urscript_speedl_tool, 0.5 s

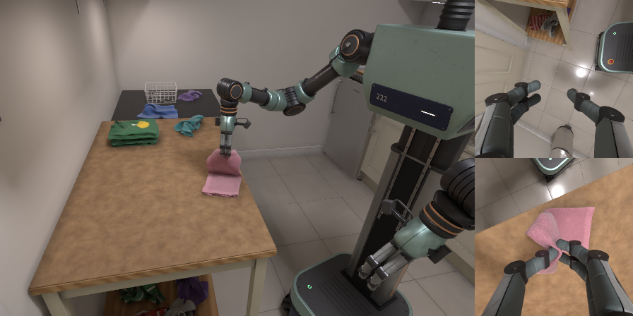R -15 508 923, -1 100 -9, -10 -9 -99, 0, tips 0 -3 143, 12 11 146, -12 13 146. L 296 450 351, -33 94 5, 84 27 47, 40, tips 0 29 145, 12 -28 147, -12 -28 147. Base. Camera 632, 3 50 87, 100 -5 0

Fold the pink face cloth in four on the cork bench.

speedl(in_tool([-0.001, 0.046, 0.028, 0.14, -0.08, -0.01]), a=5) # right
rq_move(255) # right
set_thumb([0.000, 0.000, 0.000]) # right
set_index([0.000, 0.000, 0.000]) # right
set_middle([0.000, 0.000, 0.000]) # right
speedl(in_tool([0.000, 0.000, 0.000, 0.00, 0.00, 0.00]), a=5) # left
rq_move(173) # left
set_thumb([0.000, 0.000, 0.000]) # left
set_index([0.000, 0.000, 0.000]) # left
set_middle([0.000, 0.000, 0.000]) # left
set_base([0.000, 0.000, 0.000])
